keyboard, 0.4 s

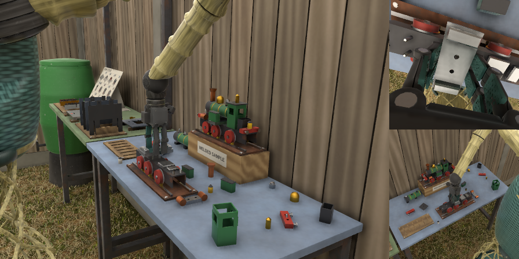R -128 370 1145, 0 100 0, 51 0 -86, 50. Base. Camera 484, 0 26 97, 100 -2 0

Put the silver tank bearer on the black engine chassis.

> f9 x11
